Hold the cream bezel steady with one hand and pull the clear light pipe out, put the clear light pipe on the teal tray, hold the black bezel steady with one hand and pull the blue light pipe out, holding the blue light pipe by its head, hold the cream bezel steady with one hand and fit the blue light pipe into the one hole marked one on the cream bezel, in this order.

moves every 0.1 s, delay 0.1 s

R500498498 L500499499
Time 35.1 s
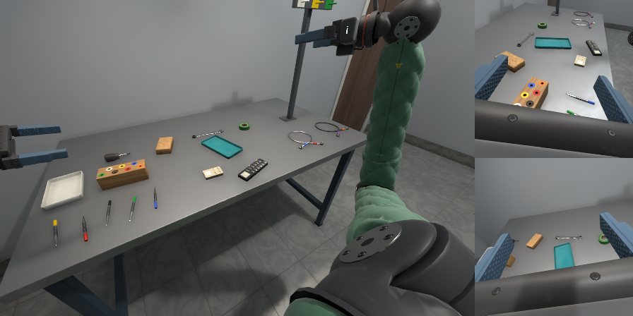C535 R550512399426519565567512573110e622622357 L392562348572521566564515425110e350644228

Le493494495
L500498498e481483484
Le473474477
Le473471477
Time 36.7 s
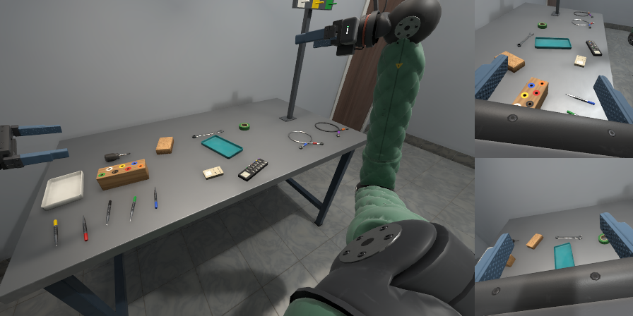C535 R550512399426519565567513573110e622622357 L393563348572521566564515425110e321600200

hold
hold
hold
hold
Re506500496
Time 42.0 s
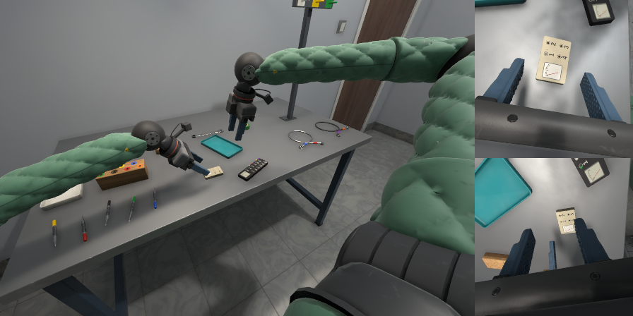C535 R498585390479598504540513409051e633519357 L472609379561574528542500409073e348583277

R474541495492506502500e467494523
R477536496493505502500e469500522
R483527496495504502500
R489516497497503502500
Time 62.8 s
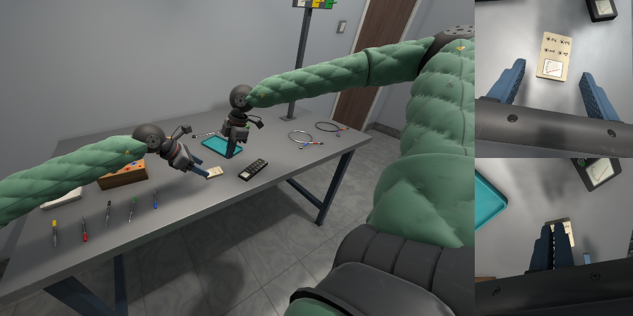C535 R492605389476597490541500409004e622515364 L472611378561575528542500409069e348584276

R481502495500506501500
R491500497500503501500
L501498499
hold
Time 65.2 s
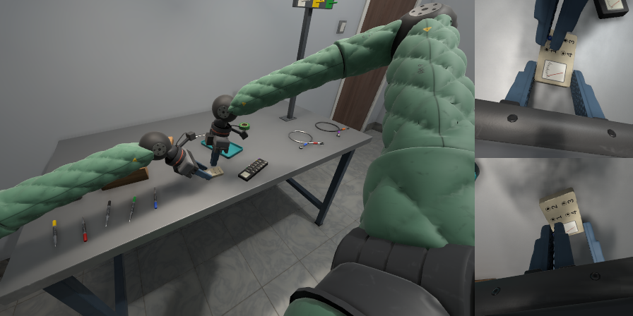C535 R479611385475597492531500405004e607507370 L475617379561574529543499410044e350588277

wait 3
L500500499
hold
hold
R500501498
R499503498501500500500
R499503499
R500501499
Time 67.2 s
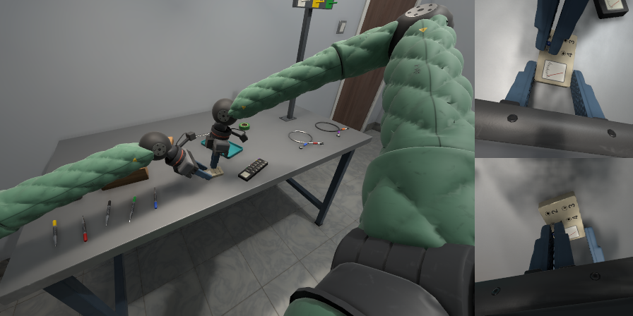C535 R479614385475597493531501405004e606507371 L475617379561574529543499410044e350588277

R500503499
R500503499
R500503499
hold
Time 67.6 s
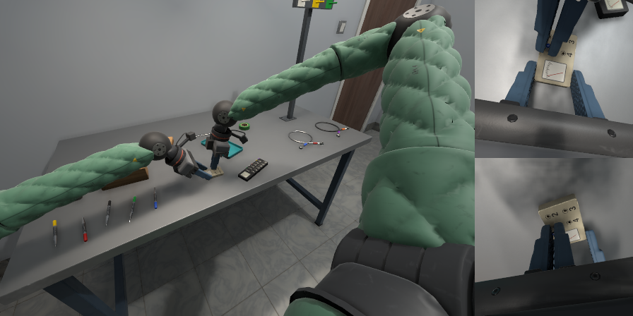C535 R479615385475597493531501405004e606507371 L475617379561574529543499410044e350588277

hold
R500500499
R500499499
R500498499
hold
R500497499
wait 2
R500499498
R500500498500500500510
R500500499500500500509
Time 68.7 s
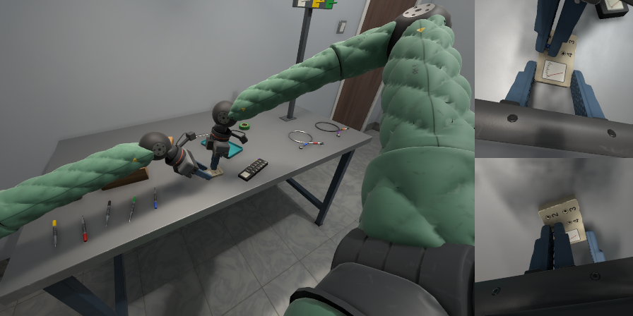C535 R479615385475597493531501405004e605507371 L475617379561574529543499410044e350588277

hold
hold
R500497498 L500500499500500501515
R500491498e500504502
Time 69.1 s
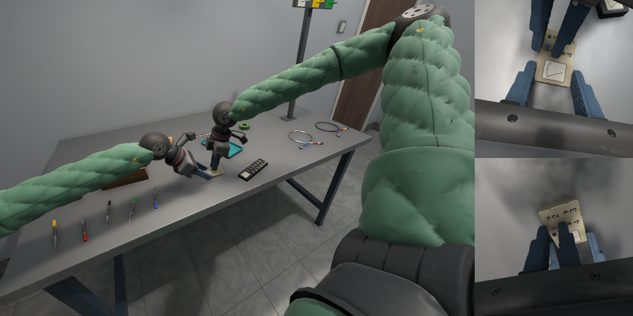C535 R479616385475597493531501405013e605507371 L475617379561574529543499410044e350588277

R501482499500500500519 L500500499500500500517
R509472503 L500499499
R517464507500500500540 L500495498
R523463509e528509488 L499490498
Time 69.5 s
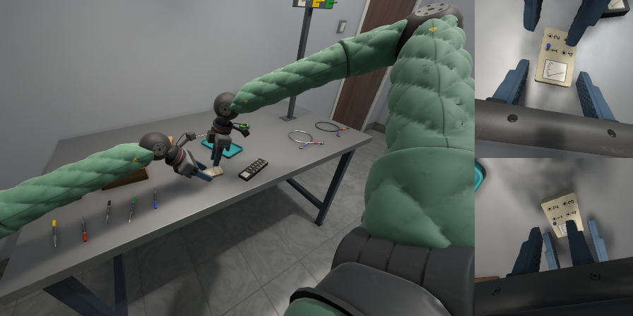C535 R482607386475597493531501405041e610507369 L475618379561574528543499410061e350588277

R524468510500500500508 L497484497501500501510e499492501
R519476509 L489475494e493486496
R512484505 L481468491500500500507
R505492501 L476466488
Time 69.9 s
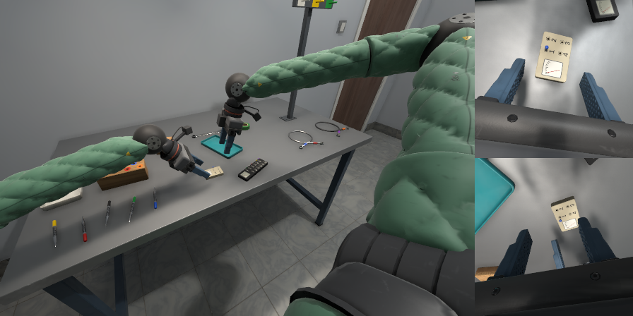C535 R490595390474596493531501405060e622511363 L471610378560574529543500410078e348584276

L477468487500500500503
L483477490
L490485494
R501499499 L496493497
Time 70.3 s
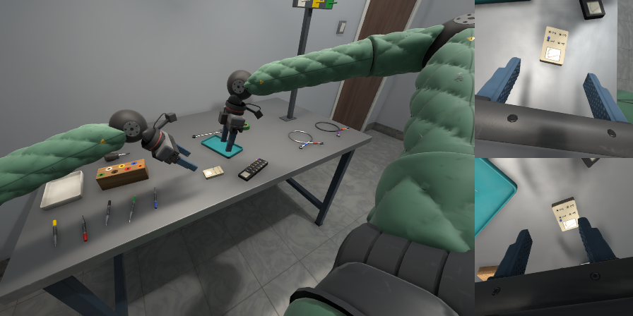C535 R491594391475597493531501405060e624512362 L463598374560574529543500410081e342577270

L499497498
hold
hold
hold
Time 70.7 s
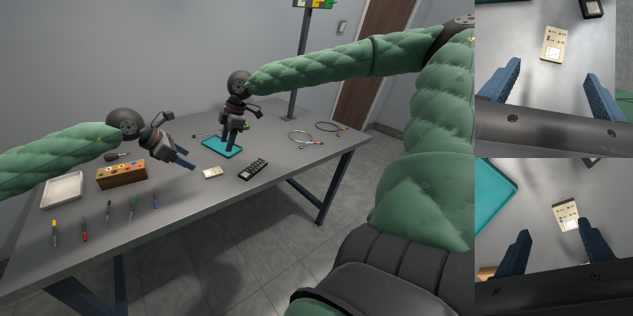C535 R491594391475597492531501405060e624512362 L462597373560574529543500410081e341577269

L500498499
hold
hold
hold
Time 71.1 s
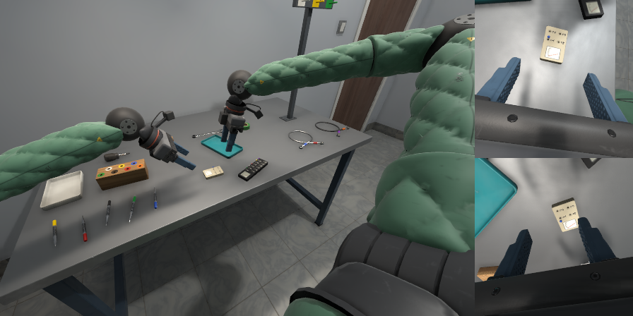C535 R491594391475597493531501405060e624512362 L462597373560574529543500410081e341577269

hold
hold
hold
hold
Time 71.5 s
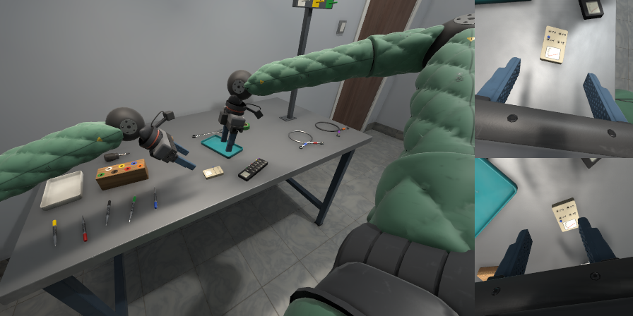C535 R491594391475597493531501405060e624512362 L462597373560574529543500410081e341577269

done
